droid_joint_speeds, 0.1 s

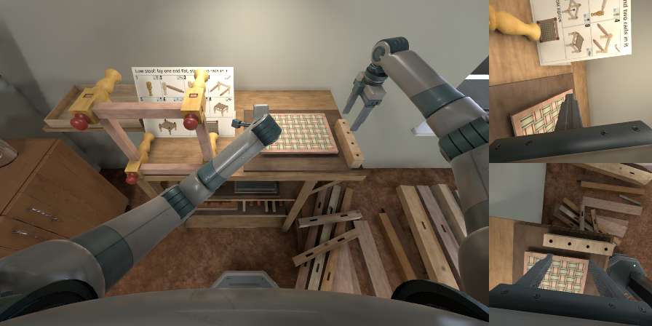R joints 67 40 -56 65 66 -99 -72, 727 -426 154, 0 0 -100, -100 0 0, 90. L joints 38 -2 -50 94 -16 -86 -38, 736 -52 147, 82 4 -58, 58 3 82, 0. Torso joints 817. Base. Head 0 54. Camera 130 -3 692, 58 0 -82, 0 -100 0

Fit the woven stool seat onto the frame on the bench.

[0.00, -0.01, 0.02, -0.02, -0.01, -0.01, -0.01, 0.30, 0.01, 0.00, 0.00, 0.00, 0.00, -0.01, 0.00, 1.00, -0.086, 0.000, 0.000, 0.00, 0.00, 0.00]
